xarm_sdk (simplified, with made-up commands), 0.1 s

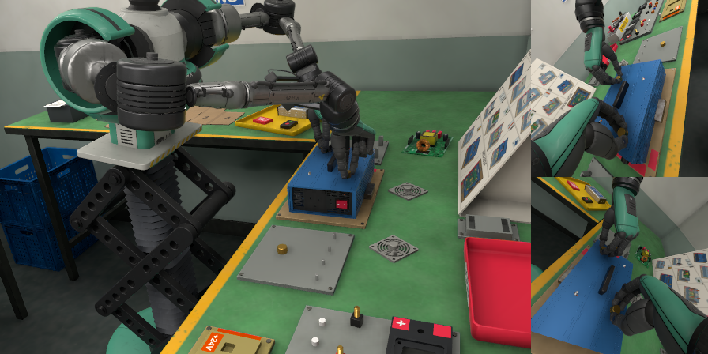R 495 -30 89, 0 -1 -100, 14 99 -1, 9, tips 16 35 124, 24 59 125, 6 58 125, -9 41 58, -21 40 53. L 413 111 87, 0 1 -100, -74 68 1, 9, tips 15 -35 124, 24 -58 125, 6 -60 125, -10 -40 59, -21 -40 54. Base. Camera 670 -931 492, -34 85 -41, 94 34 -8
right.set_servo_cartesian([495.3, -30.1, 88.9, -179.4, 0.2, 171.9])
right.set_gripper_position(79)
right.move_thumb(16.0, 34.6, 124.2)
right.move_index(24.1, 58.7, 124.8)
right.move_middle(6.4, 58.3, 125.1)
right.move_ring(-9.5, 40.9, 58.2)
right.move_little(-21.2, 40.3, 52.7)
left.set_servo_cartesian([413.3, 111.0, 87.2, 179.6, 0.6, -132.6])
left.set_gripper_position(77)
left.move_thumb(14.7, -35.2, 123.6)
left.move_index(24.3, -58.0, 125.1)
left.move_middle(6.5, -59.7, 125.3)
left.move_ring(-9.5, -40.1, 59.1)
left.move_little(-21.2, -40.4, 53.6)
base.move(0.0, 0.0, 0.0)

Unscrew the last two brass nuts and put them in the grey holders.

right.set_servo_cartesian([495.0, -28.0, 89.3, -179.4, 0.2, 196.6])
right.set_gripper_position(0)
right.move_thumb(16.9, 58.4, 114.8)
right.move_index(21.6, 47.6, 120.6)
right.move_middle(5.9, 47.0, 119.4)
right.move_ring(-10.0, 41.7, 56.6)
right.move_little(-21.0, 40.6, 52.4)
left.set_servo_cartesian([413.8, 110.9, 86.9, 179.6, 0.9, -108.2])
left.set_gripper_position(0)
left.move_thumb(17.9, -57.2, 114.1)
left.move_index(21.3, -45.3, 119.9)
left.move_middle(5.6, -48.2, 119.8)
left.move_ring(-9.6, -41.1, 57.1)
left.move_little(-20.9, -40.5, 52.9)
base.move(-0.1, 0.0, 0.0)
